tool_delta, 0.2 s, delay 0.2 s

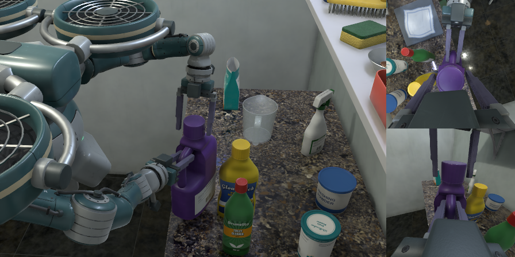R -23 732 888, 47 27 84, 87 0 -49, 24. L 1 666 931, -8 96 -25, -95 0 31, 76. Camera 1007, 0 58 81, 100 0 0

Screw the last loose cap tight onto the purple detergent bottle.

R501500500500501500476 L500499500519486403500
